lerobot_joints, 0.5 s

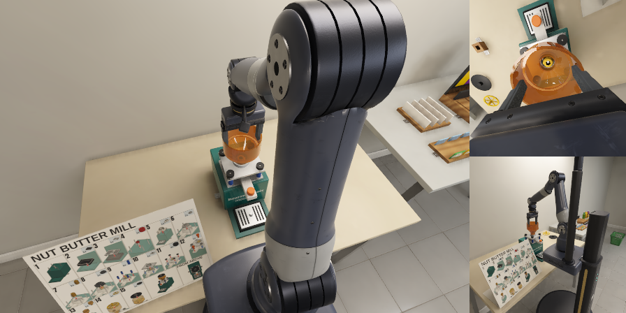R joints 4 23 96 0 61 -4, 456 -30 320, 0 0 -100, 0 100 0, 92. Torso joints 592. Base. Head -17 53. Camera 12 131 850, 58 -18 -80, -30 -96 0
{"j1.pos": 4.4, "j2.pos": 23.3, "j3.pos": 95.9, "j4.pos": 0.1, "j5.pos": 60.5, "j6.pos": -4.4, "grip.pos": 83, "t1.pos": 592.0, "forward.pos": 0.0, "left.pos": 0.0, "turn_left.pos": 0.0, "pan.pos": -17.2, "tilt.pos": 52.6}

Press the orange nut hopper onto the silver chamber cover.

{"j1.pos": 4.4, "j2.pos": 25.2, "j3.pos": 97.0, "j4.pos": 0.1, "j5.pos": 57.6, "j6.pos": -4.4, "grip.pos": 86, "t1.pos": 591.1, "forward.pos": 0.0, "left.pos": 0.0, "turn_left.pos": 0.0, "pan.pos": -17.3, "tilt.pos": 52.6}
